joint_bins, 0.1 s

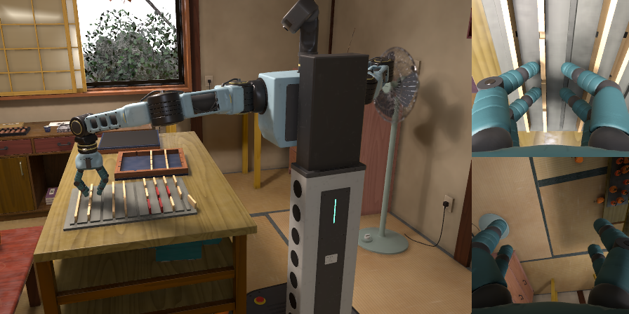R joints 105 57 -103 108 97 -87 -26, 457 -237 152, 0 0 -100, 26 97 0, 102, tips 18 -59 131, 19 59 131, -19 59 131, -19 -59 131. L joints 87 117 -102 75 -84 76 -137, 172 715 54, 1 0 -100, -7 -100 0, 25, tips 18 20 131, 19 -21 131, -19 -20 131, -19 20 131. Torso joints 618. Base. Camera -1193 705 587, 89 -32 -31, -34 -94 0

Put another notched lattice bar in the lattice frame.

128 128 128 128 128 128 128 233 128 128 128 128 128 128 128 128 128 128 128 128 128 128 127 127 129 127 127 56 128 128 128 128 128 128 128 128 128 128 128 128 128 128 128 128
